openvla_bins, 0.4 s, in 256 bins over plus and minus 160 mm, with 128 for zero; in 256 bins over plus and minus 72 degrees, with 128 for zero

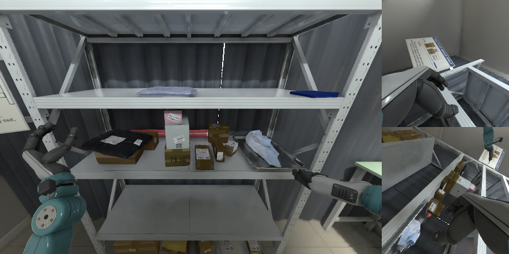R 399 161 438, 25 -10 96, -97 -10 24, 32, tips 15 14 125, 15 79 125, 7 43 74. L -378 8 372, 12 -86 49, 98 18 8, 50, tips 15 -14 124, 21 -79 125, 4 -80 125. Base. Head 0 22. Camera 423, 0 -93 -37

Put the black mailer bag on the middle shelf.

128 128 128 128 128 128 85 128 128 128 128 128 128 128 128 128 99 170 122 137 137 125 132 128 128 128 128 128 128 128 128 128 128 128 128 128 128
